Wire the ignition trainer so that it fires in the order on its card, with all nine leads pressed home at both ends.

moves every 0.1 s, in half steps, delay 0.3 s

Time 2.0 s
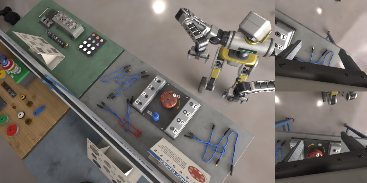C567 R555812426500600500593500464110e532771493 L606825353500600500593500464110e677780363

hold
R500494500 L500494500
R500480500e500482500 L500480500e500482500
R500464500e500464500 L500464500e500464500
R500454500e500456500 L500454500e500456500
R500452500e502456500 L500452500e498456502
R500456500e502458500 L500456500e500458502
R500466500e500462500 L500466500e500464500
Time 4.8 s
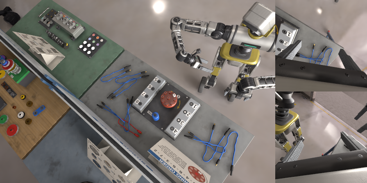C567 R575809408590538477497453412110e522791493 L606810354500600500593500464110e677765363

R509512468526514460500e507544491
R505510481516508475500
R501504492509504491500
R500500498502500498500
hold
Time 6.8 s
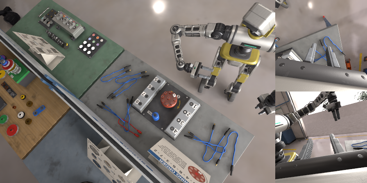C567 R576811396591495459459499409050e523809491 L641815329489599489523492403029e711774359

L581538457497520521500
L579538458499516520500
L575538458499514518500
L567534464498512516500
L551526474500508514500
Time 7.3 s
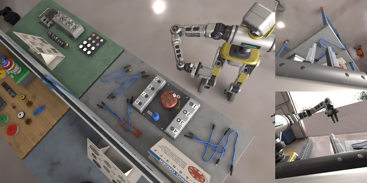C567 R576811396591495459459499409050e523809491 L663825316468594490500489401029e734785366

L534516483501506510500
L515508490
L504504497
hold
hold
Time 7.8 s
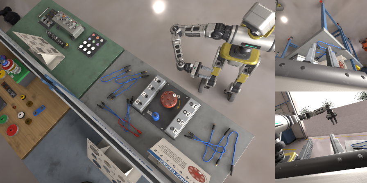C567 R576811396591495459459499409050e523809491 L678832309455589494492489401029e743792371

hold
B500500497
B500500491
B500500483
B500500476
L498500500 B500500470
B500500465
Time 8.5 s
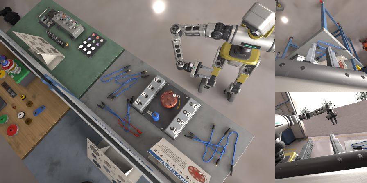C567 R575811397591495458458499409050e523809492 L676833308455589494491489401029e741792370

L498500500 B500500459
B500500453
R498500502 B500500447
B500500442
L498500500 B500500438
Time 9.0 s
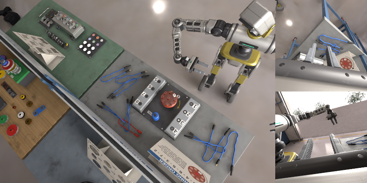C567 R568811407585495447447499415050e528809507 L657833306455589500479489403029e729792360

B500500434
B500500429
B500500426
B500500424
L500498500 B500500422
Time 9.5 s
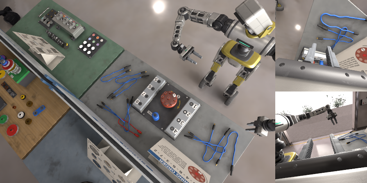C567 R557811427571495429429499429050e541808534 L621833309456589510457489410029e704792344

B500500420
B500500418
B500500417
B500500418
L500500500 B500500419
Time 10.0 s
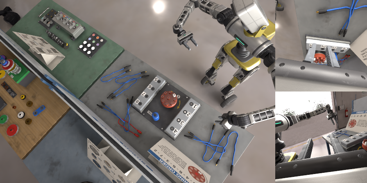C567 R551811456546495412411499454050e568808563 L577833324461589523433489427029e666792333

B500500419
B500500421
B500500423
B500500426
B500500429
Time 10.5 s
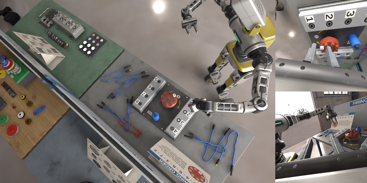C567 R554811487516495401401499484050e604808583 L537833354470589534413489452029e625792334

B500500432
L500500500500500502500 B500500436
B500500441
B500500447
L500500498 B500500452
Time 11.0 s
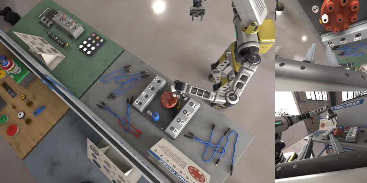C567 R565811512488495401401499512050e640808591 L511833390481589541403489478029e590792346

B500500457
L502500498 B500500463
B500500469
R500500498 B500500475
B500500482
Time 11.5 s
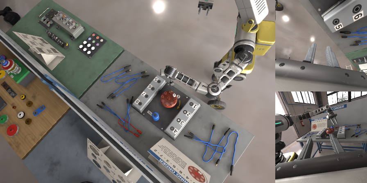C567 R577811528468495405405499532050e666808590 L499833419489589544401489498029e568792360

R498500498 L500500498 B500500489
hold
B504500501
B511500506
B521500510
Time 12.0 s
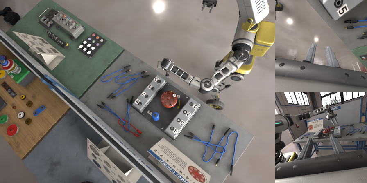C567 R583811534460495408408499540050e677809588 L496833432493589545401489507029e560792367

B530500515
B537501519
B544501523
L500502498 B550501526
B556501529
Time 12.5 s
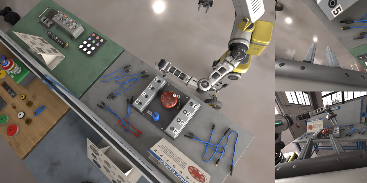C567 R573811535463495407407499537050e665809592 L490832430491589544401488504029e555792368

B561502531
B564502533
R498500498 B566502534
L500500498 B568502535
B568503535
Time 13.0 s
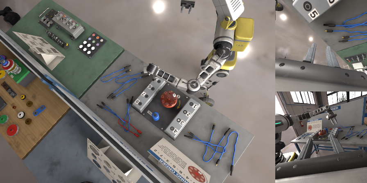C567 R538811536473495404404499527050e624809602 L466833422487589543401488494029e538792367

B567503535
B565502534
B562501532
B557501530
B552502527
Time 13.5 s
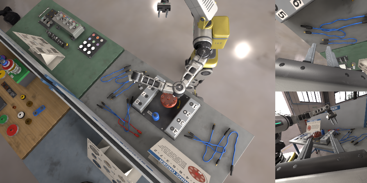C567 R493811531486495401401499514050e569809608 L437833409481589541403489480029e515792364

L502498500 B546502524
B539501520
B531500516
L501498504 B523500512
R504498501 B514500508
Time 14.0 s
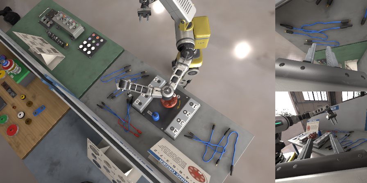C567 R456811522497495400400499503050e524809607 L415833395477589539405489469029e498792359

L502500500 B506500503
hold
hold
hold
hold
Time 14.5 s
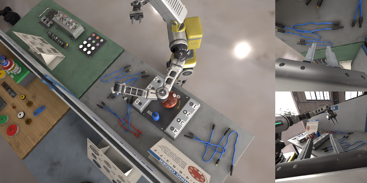C567 R444811518501495400400499499050e507809606 L407833389475589538407489466029e491792357

R498510498 L496516486497510492500
R497516496500500498500 L494532473492522485500
R495512497 L501556465494532485500
L514576461498538488500
L529588463507538493500
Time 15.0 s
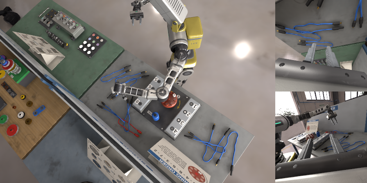C567 R444812518501495400400499499050e508810606 L407834388478590538406490469029e490792357

L536590472514530498500
L531590479512514500500
L520584483508500501500e512528498
L510566488504492499500
L505544493502490498500
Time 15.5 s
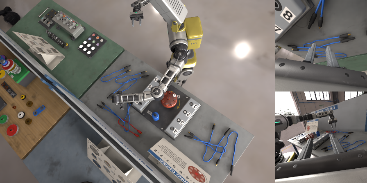C567 R444813518501495400400500499050e507811606 L412855379499590544400499500029e484800361

L502522498
hold
hold
hold
hold
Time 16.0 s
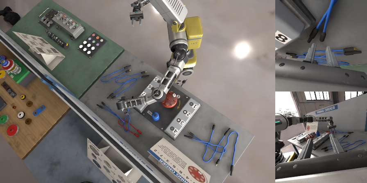C567 R444813518501495400400500499050e507811606 L415870376498588548400500496029e485806361

L512506510502510500493
L526512522506522499500
L535516531510532499500
L540518534512536500500
L533516531512532498500
L526514522508522497500
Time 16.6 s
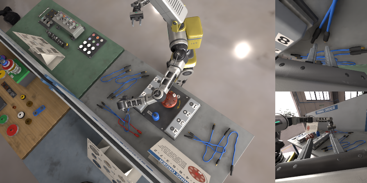C567 R444813518501495400400500499050e507811606 L419872379504587550400500508022e485806361

L512516512504512499500
L505520503
L500518500
L500512500
L500508500
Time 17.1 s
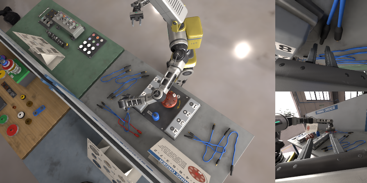C567 R444813518501495400400500499050e507811606 L425877386516583554404500529022e485810362

L500508500
L500510500
L500510500
L500508500
L500508500
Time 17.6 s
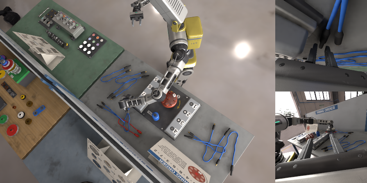C567 R444813518501495400400500499050e507811606 L425880386516583554404500529022e484811363

L500510500
L500512500500500500478
L500514500
hold
hold
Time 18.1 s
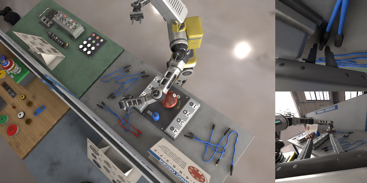C567 R444813518501495400400500499050e507811606 L425881385516583553404500529022e484812364

hold
L508508501
L514506498
L520508497
L519510495504500499522
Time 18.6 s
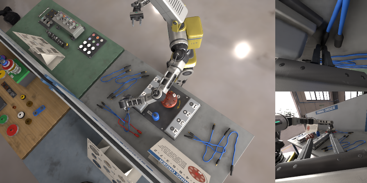C567 R444813518501495400400500499050e507811606 L425881385516584552404500528007e484812364

L514512496
Le505496495
hold
L510508499
L510492499
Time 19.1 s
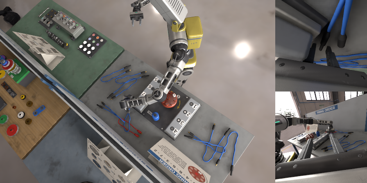C567 R444813518501495400400500499050e507811606 L427881385517583552405501530029e486812363

L504474497504494501500
L488460490500484502500
L469460482494474503500
L452470479490464501500
L448476476488458502500
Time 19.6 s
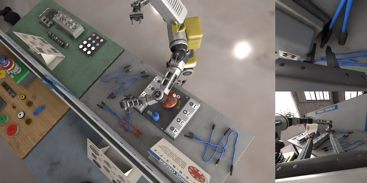C567 R444813518501495400400500499050e507811606 L428878384516583553404500527029e487810361

L456482478490464501500
L467488483492474501500
L480496491496486501500
hold
hold
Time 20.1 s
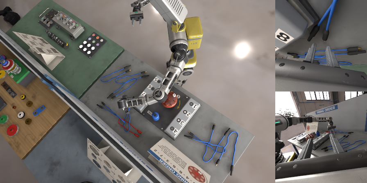C567 R444813518501495400400500499050e507811606 L416870378498588548400500495029e487806360

hold
hold
L500520500500498500500
L498538500502496500500
L498538500502496500500
L498528500
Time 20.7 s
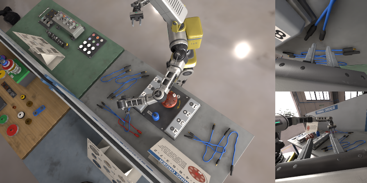C567 R444813518501495400400500499050e507811606 L414871378496588547400500491029e487806360

L500520500500498500500
L500514500
L500510500
L500510500
L500510500
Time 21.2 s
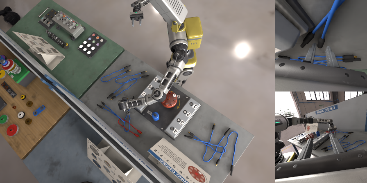C567 R444813518501495400400500499050e507811606 L414879378495588547401500488029e485810362

L500510500
L500510500
L500510500
hold
L500502500500500500471
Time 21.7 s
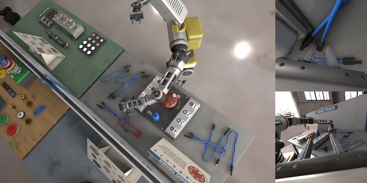C567 R444813518501495400400500499050e507811606 L414882378495588547401500488029e485811363

hold
hold
hold
L500500500
L500484500e505484495
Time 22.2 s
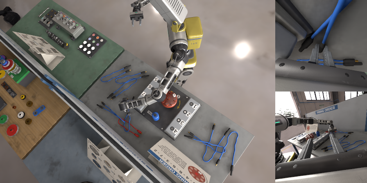C567 R444813518501495400400500499050e507811606 L414882378495588547401500488012e484812363

L502464500
L502452500
L502450500
L500448500498504500500
L500448500494510503500
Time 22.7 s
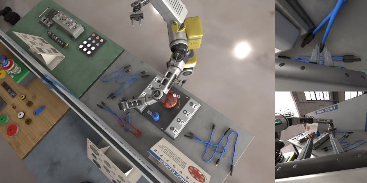C567 R444813518501495400400500499050e507811606 L414877378495588547401500488010e485809362

L498442498488518504500
L495436495484526504500
L493434495481530505500
L493434495479532507500e490466503
L491434495479532509500e490464503
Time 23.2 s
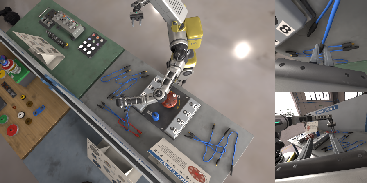C567 R444813518501495400400500499050e507811606 L414862377497591542400497499010e487803359

L491434495481532511500e492466501
L489434496482532513500
L489434496482530513500
L490432498482530513500
L490432498482528515500
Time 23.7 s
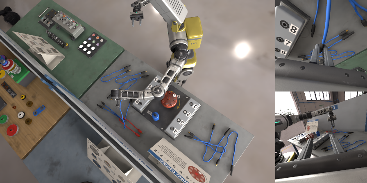C567 R444813518501495400400500499050e507811606 L412844376499597524405492530010e485794360

L490432498482526515500
L491432497482524515500
L490432500480524517500
L490432498480524517500
L490432498483522519500e510474499
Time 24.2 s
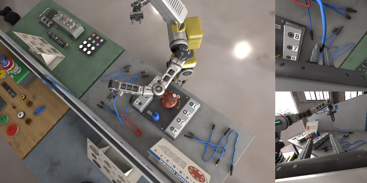C567 R444813518501495400400500499050e507811606 L409825375490599509418487556011e484787361

L490430500483520519500e512474498
L492430499481520519500e506474501
L490430503481520521500
L490430503483518521500
L492428501483516521500
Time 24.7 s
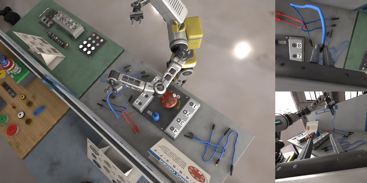C567 R444813518501495400400500499050e507811606 L406805374473596495435486574011e486780361

L490428501483516523500
L490428503484516525500
L492428503484516525500
L492428503484516525500
L493428505484516525500
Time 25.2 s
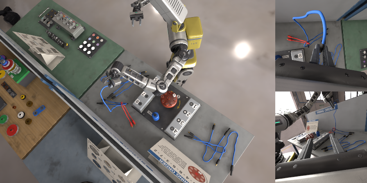C567 R444813518501495400400500499050e507811606 L404786375453587486451488586011e488775361

L493428505486514526500e512482498
L491428505488514526500
L493426507488516528500
L493426507488516528500
L493428505490516526500
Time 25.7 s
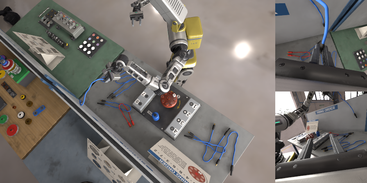C567 R444813518501495400400500499050e507811606 L402766376431570482467491594011e491771361

L493440505491514524500
L497456505495510519500
L498478502498504510500
L500492500
hold
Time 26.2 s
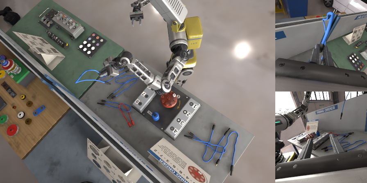C567 R444813518501495400400500499050e507811606 L400747378415551488482495598011e493769360

hold
hold
hold
hold
hold
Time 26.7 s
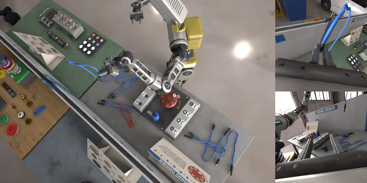C567 R444813518501495400400500499050e507811606 L400745378413548488484495599011e493769360

hold
hold
hold
hold
hold
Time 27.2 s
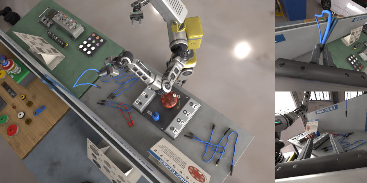C567 R444813518501495400400500499050e507811606 L400745378413548488484495598011e493769360

hold
hold
hold
hold
hold
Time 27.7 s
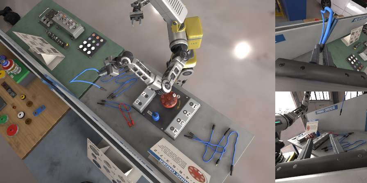C567 R444813518501495400400500499050e507811606 L400745378413548488484495598010e493769360

hold
hold
hold
hold
hold
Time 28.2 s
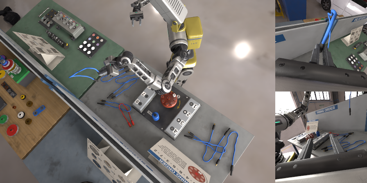C567 R444813518501495400400500499050e507811606 L400745378413548488484495598010e493769360

hold
hold
hold
hold
hold
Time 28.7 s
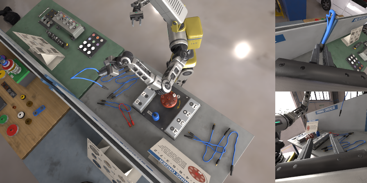C567 R444813518501495400400500499050e507811606 L400745378413548488484495598010e493769360

B496500501
B487500502
B476500504
B466500506
B456500508
